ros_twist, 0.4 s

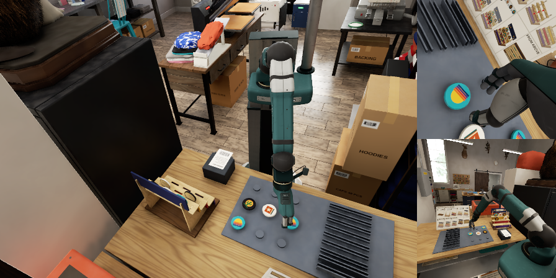R 679 98 962, -16 -4 -99, 97 16 -17, 45, tips 15 16 125, 24 77 126, 6 77 126. Base. Camera 1194 41 1845, -69 -26 -68, -23 96 -13

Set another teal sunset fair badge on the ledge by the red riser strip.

twist: {linear: {x: 0.010, y: 0.063, z: -0.018}, angular: {x: 0.02, y: 0.06, z: 0.03}}
gripper: {position: 0.046}
thumb: {thumb_x: 0.000, thumb_y: 0.000, thumb_z: 0.000}
index: {index_x: 0.000, index_y: 0.000, index_z: 0.000}
middle: {middle_x: 0.000, middle_y: 0.000, middle_z: 0.000}
cmd_vel: {linear: {x: 0.000, y: 0.000}, angular: {z: 0.000}}
